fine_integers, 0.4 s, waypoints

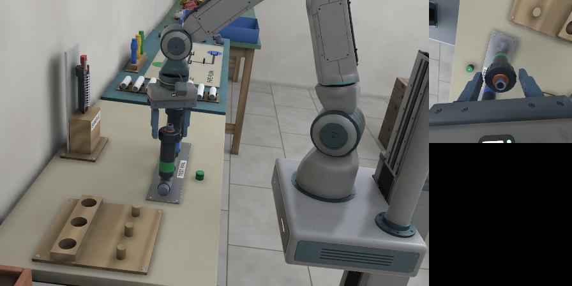R 464 -7 989, -1 0 -100, 93 37 -1, 63. Camera 390 1003 1469, -3 -90 -44, -99 -2 12
46360,-683,98906,-17577,-25926,14,6332

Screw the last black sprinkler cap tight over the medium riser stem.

46339,-747,98894,-9140,-29966,-60,6331
